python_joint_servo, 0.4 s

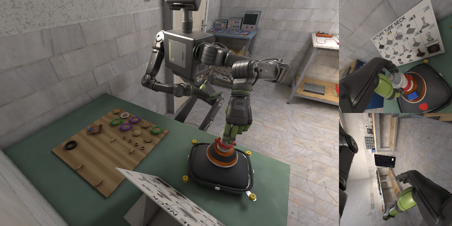R joints 40 -9 -90 95 -65 48 -119, 13 256 173, -94 11 34, -12 80 -59, 96, tips 15 -12 123, 21 106 124, 4 106 125, -13 107 122, -28 104 102. L joints 103 105 -85 110 68 -77 39, 355 583 237, 2 1 -100, -82 -58 -3, 46, tips 15 -15 125, 24 -76 125, 6 -76 125, -10 -42 58, -22 -41 53. Torso joints 379. Base. Camera 753 774 650, -47 -63 -62, -79 62 -3
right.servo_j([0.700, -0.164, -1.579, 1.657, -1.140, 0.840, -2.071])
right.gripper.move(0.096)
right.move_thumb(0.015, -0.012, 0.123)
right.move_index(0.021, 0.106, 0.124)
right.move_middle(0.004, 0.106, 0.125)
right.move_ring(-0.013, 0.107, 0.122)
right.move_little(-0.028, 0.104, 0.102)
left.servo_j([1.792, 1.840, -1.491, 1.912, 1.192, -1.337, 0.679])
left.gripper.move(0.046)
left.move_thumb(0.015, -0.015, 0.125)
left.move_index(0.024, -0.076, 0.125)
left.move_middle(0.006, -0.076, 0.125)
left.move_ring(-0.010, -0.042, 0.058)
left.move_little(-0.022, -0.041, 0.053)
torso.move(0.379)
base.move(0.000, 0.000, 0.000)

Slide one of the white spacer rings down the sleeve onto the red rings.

left.servo_j([1.810, 1.861, -1.591, 1.926, 1.161, -1.267, 0.703])
left.gripper.move(0.021)
left.move_thumb(0.016, -0.025, 0.123)
left.move_index(0.024, -0.070, 0.124)
left.move_middle(0.006, -0.069, 0.124)
left.move_ring(-0.010, -0.041, 0.058)
left.move_little(-0.021, -0.040, 0.054)
